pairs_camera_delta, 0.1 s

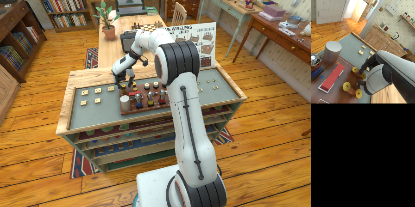R -184 -111 878, 0 63 78, -98 16 -14, 10, tips 23 44 176, 32 91 178, 0 60 103, -17 57 94, -31 56 84. Base. Camera 673, 0 -63 -77

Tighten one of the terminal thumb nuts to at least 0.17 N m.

position x=-12 y=-4 z=+3 rotation rx=+0.0 ry=-2.9 rz=-4.1 grip=+4 thumb thumb_x=-1 thumb_y=-3 thumb_z=+1 index index_x=-1 index_y=+1 index_z=+0 middle middle_x=+0 middle_y=+1 middle_z=+1 ring ring_x=+0 ring_y=+0 ring_z=+0 little little_x=+1 little_y=+0 little_z=-1
